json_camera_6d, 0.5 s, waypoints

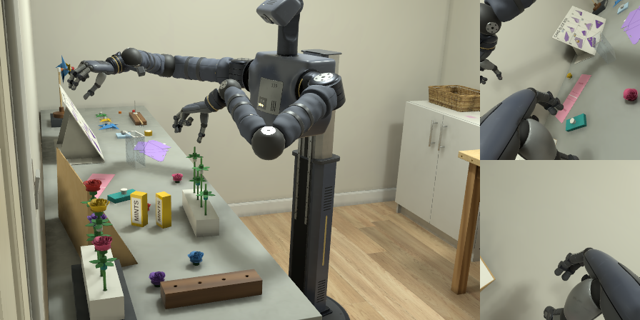R -520 -226 1897, -57 81 -9, -43 -40 -81, 50, tips 15 14 124, 24 79 126, 6 79 125, -10 40 66, -22 39 60. L -173 -89 1973, -32 91 27, 84 40 -37, 74, tips 15 -2 125, 24 -91 126, 7 -91 126, -10 -41 63, -21 -39 58. Base. Camera 732, 2 -96 -29
{"right": {"position": [-0.520, -0.226, 1.897], "rotation": [0.697, 0.423, -0.578, -0.432, -0.396, -0.810], "gripper": 0.050, "thumb": [0.015, 0.014, 0.124], "index": [0.024, 0.079, 0.126], "middle": [0.006, 0.079, 0.125], "ring": [-0.010, 0.040, 0.066], "little": [-0.022, 0.039, 0.060]}, "left": {"position": [-0.173, -0.089, 1.973], "rotation": [0.447, -0.107, 0.888, 0.837, 0.400, -0.373], "gripper": 0.074, "thumb": [0.015, -0.002, 0.125], "index": [0.024, -0.091, 0.126], "middle": [0.007, -0.091, 0.126], "ring": [-0.010, -0.041, 0.063], "little": [-0.021, -0.039, 0.058]}, "base": [0.000, 0.000, 0.000]}

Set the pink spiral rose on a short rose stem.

{"right": {"position": [-0.520, -0.226, 1.897], "rotation": [0.697, 0.424, -0.578, -0.431, -0.397, -0.810], "gripper": 0.050, "thumb": [0.015, 0.014, 0.124], "index": [0.024, 0.079, 0.126], "middle": [0.006, 0.079, 0.125], "ring": [-0.010, 0.040, 0.066], "little": [-0.021, 0.039, 0.060]}, "left": {"position": [-0.224, -0.015, 2.149], "rotation": [0.619, -0.179, 0.765, 0.774, 0.306, -0.554], "gripper": 0.074, "thumb": [0.015, -0.001, 0.124], "index": [0.024, -0.091, 0.126], "middle": [0.006, -0.092, 0.126], "ring": [-0.010, -0.040, 0.066], "little": [-0.021, -0.039, 0.059]}, "base": [0.000, 0.000, 0.000]}
